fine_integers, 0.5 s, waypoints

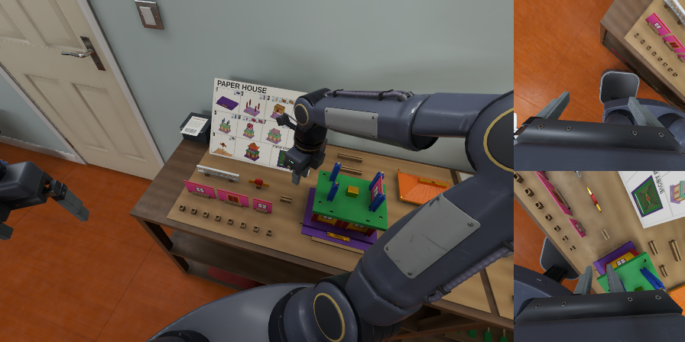R 385 -248 220, 0 0 -100, 48 -88 0, 26. L 324 278 362, 0 0 -100, 0 -100 0, 110. Base. Camera 44 -22 727, 60 -18 -78, -29 -96 0
38543,-24841,22009,-30413,-7829,22,2606,32396,27784,36179,-31409,1,22,11000,0,0,0

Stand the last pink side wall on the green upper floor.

42297,-15441,10995,-27604,-14935,18,2606,32416,27830,36158,-31411,1,13,11000,2,0,1
